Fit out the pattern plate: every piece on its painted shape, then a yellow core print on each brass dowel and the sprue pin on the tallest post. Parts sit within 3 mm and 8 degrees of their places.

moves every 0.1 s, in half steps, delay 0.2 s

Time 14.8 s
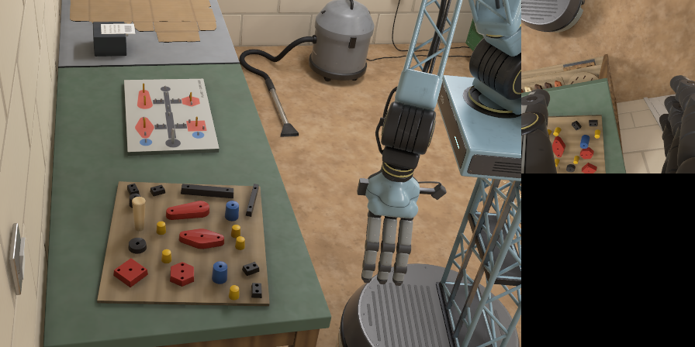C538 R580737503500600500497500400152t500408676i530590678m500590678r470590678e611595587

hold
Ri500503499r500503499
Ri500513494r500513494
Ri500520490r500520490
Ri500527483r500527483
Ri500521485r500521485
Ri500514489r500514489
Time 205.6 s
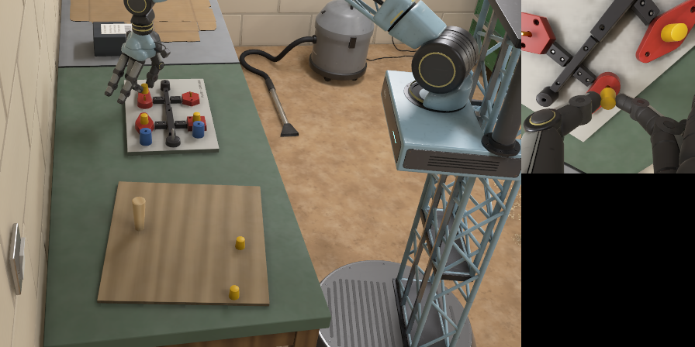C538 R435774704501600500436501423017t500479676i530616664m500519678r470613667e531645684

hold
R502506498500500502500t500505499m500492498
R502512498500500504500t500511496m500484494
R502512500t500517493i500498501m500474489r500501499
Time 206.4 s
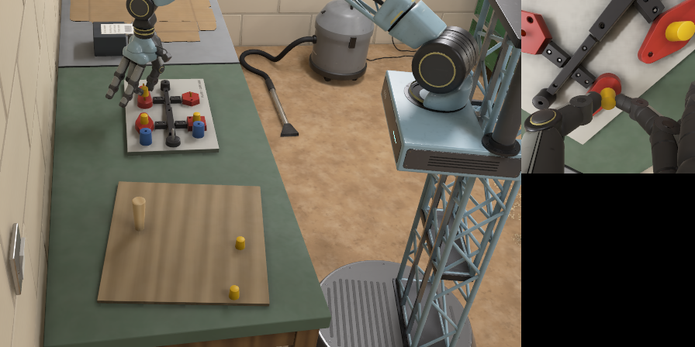C538 R435777704499600500436500423015t500480675i530609669m500518678r470611668e531646684

R500512500i500501499r500496502
R500514500r500495503
R502518500r500494503
R502520500i500504497r500494503
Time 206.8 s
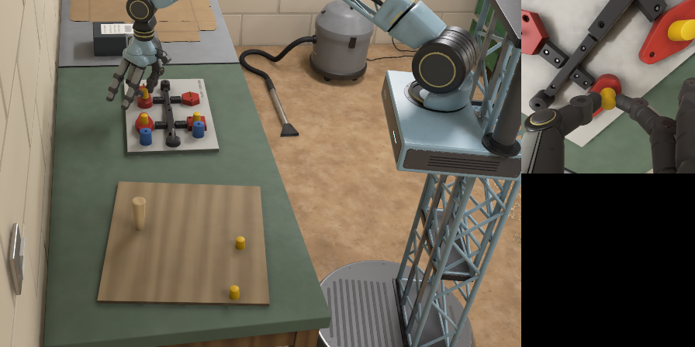C538 R435779704499600501436500423014t500480675i530604673m500518678r470607670e531647684

R502522500
R500520500r500495502
R500518500r500495502
Rr500495502
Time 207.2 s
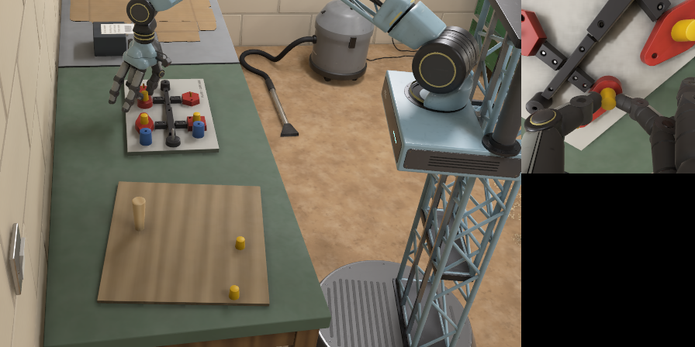C538 R435781704499600501436500423014t500480675i530602674m500518678r470601674e530648684

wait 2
R500508500
R500504500
R500502500
R500500500
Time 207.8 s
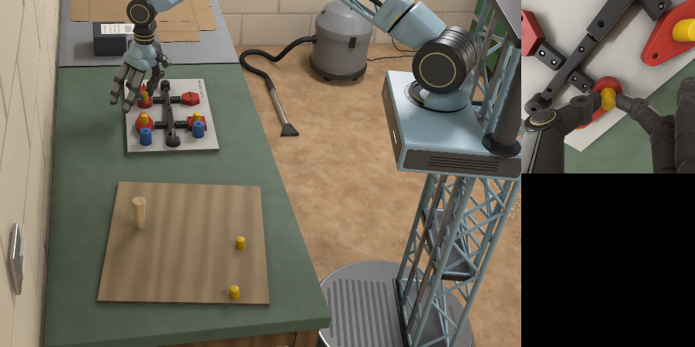C538 R435781704499600500436500423014t500480675i530602674m500518678r470595676e530649684

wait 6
Rt500509497i500503498m500485495
Rt500501500i500501500m500499500
R502502500t500499500m500501500
hold
R500502500t500499499m500500499
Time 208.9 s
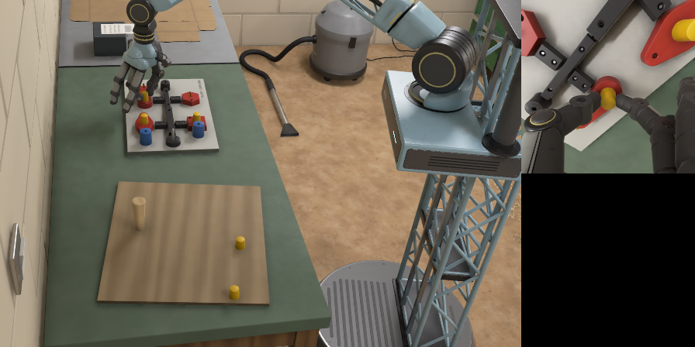C538 R435781704499600500436500423017t500479676i530601674m500519678r470595676e530649684

Rt500499500m500500499r500502499
Rt500496500i500504498m500503500r500505497
Rt500495500m500504500
Rt500496500m500503500
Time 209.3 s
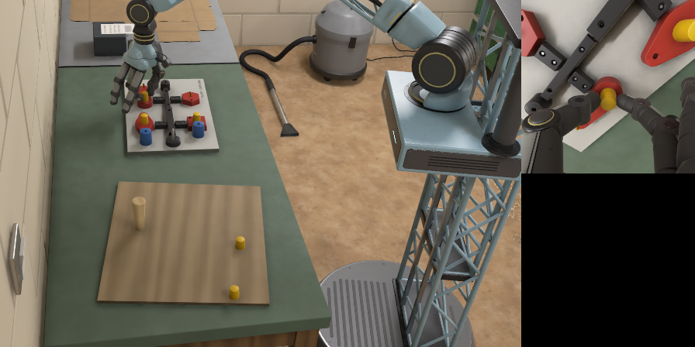C538 R435782704499600500436500423020t500478676i530603674m500521678r470596675e530649684

Rt500498500i500508494m500501500r500511494
R500492500i500511493r500514492
R500478498i500517487r500518489
R507462482i500513490r500515490
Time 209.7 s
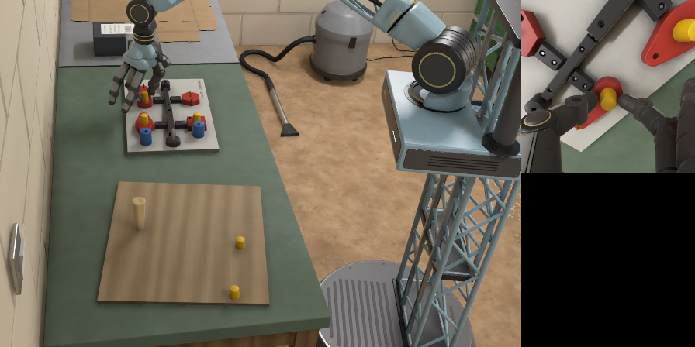C538 R435782704499600500436500423027t500474676i530606671m500524678r470605670e530649684

R520452453i500509492r500510492
R532450418t500497500i500506495m500503500r500505496
R543458392r500503497
R548470378t500498500
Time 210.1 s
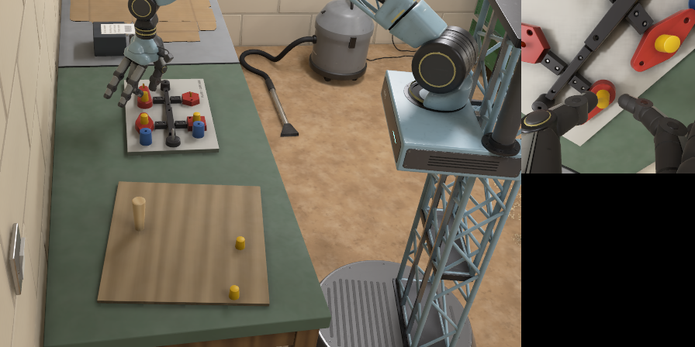C538 R437774698499600500436499423027t500474676i530621660m500524678r470622659e532642682

R550480375e517438447
R550486373500498498500r500504497
R550492373r500503497
R550494373r500503497
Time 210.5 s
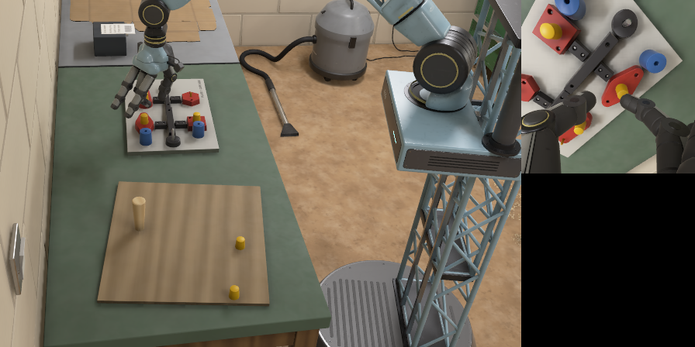C538 R447768672498600501436500423032t500471676i530625657m500527678r470621660e537626671

R550496373
R550496373498498498500
R550500373
R550500373
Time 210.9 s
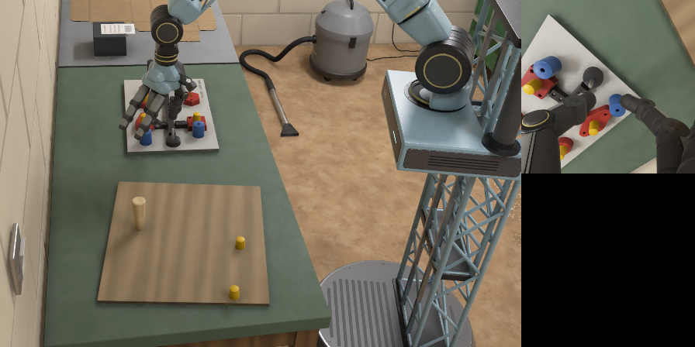C538 R458767646499600501436500423032t500471676i530625657m500527678r470625657e539617657

R550502373
R548502372
R550506373500498498500
R550506373
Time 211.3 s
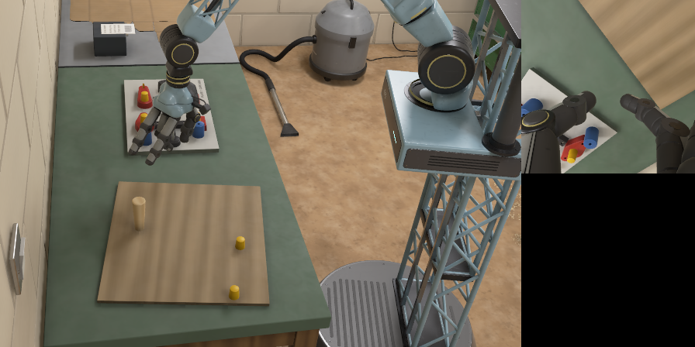C538 R468767619499600501437500422032t500471676i530625657m500527678r470625657e541611642

R550506373
R550506373
R550508373
R548510374498498498500
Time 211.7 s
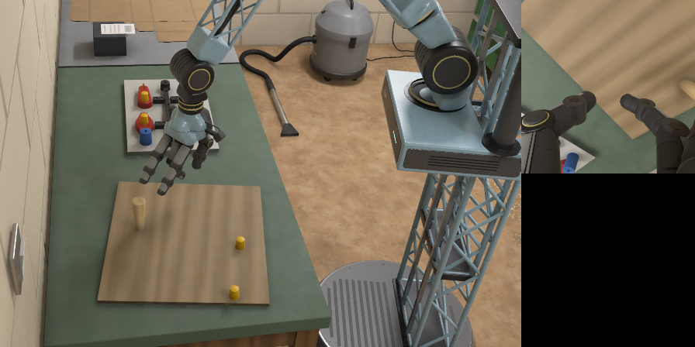C538 R478768592500600501438500422032t500471676i530625657m500527678r470625657e543609626

R550510373
R550512375
R550512373500498500500
R550514373
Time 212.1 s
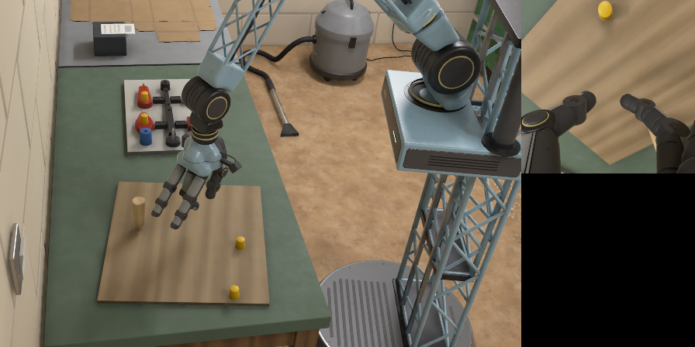C538 R489770566500600500438501421032t500471676i530625657m500527678r470625657e544609610

R548514374
R550516375498498500500
R548520378
R545522388e509530433
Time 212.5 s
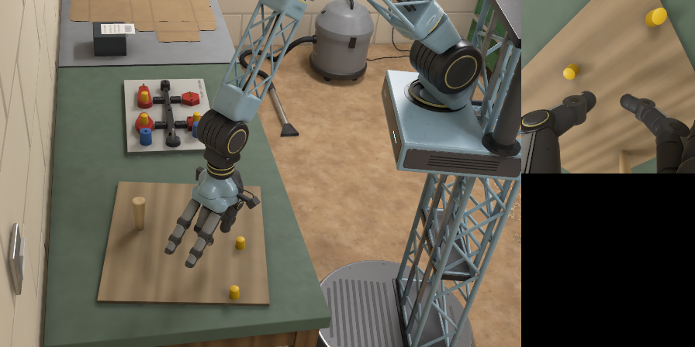C538 R499773539501600501439501421032t500471676i530625657m500527678r470625657e547612592

R539522402
R529520429
R518518457
R507512480
